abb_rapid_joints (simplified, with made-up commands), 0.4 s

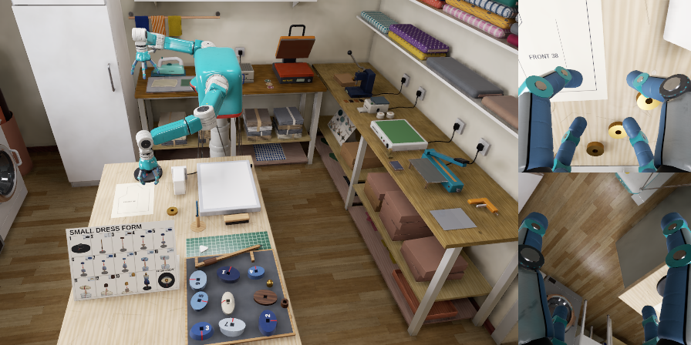R joints 98 26 -51 85 98 -114 -8, 418 -28 381, 0 0 -100, 0 100 0, 126, tips 0 -73 123, 72 0 123, 0 72 123, -72 0 123. L joints 31 91 -40 70 -84 79 -150, 385 675 140, 2 1 -100, -74 -67 -2, 60, tips 0 37 123, 37 0 123, 0 -37 123, -37 0 123. Torso joints 457. Base. Camera 169 2157 1257, -16 -79 -60, -98 17 4
T_ROB_R: MoveAbsJ [98.5,26.3,-50.8,84.6,98.2,-113.7,-8.0], v10, fine, tool0;
T_ROB_R: g_MoveTo 126.1;
T_ROB_R: Set_thumb [0.0,-72.6,123.2];
T_ROB_R: Set_index [72.4,0.0,123.3];
T_ROB_R: Set_middle [0.0,72.4,123.3];
T_ROB_R: Set_ring [-72.4,0.0,123.3];
T_ROB_L: MoveAbsJ [30.8,90.5,-39.8,70.2,-83.7,78.9,-150.0], v10, fine, tool0;
T_ROB_L: g_MoveTo 60.1;
T_ROB_L: Set_thumb [0.0,36.8,123.0];
T_ROB_L: Set_index [36.8,0.0,123.4];
T_ROB_L: Set_middle [0.0,-36.7,123.3];
T_ROB_L: Set_ring [-37.2,0.0,122.9];
Set_torso [456.8];
Set_base [0.0,0.0,0.0];

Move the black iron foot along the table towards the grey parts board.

T_ROB_R: Set_thumb [0.0,-72.5,123.2];
T_ROB_R: Set_middle [0.0,72.3,123.3];
T_ROB_L: MoveAbsJ [30.5,90.7,-39.8,72.0,-83.9,78.6,-148.8], v20, fine, tool0;
T_ROB_L: g_MoveTo 59.9;
T_ROB_L: Set_thumb [0.0,36.6,123.0];
T_ROB_L: Set_index [36.7,0.0,123.5];
T_ROB_L: Set_middle [0.0,-36.2,123.4];
T_ROB_L: Set_ring [-36.9,0.0,122.9];
Set_base [0.1,0.0,0.0];
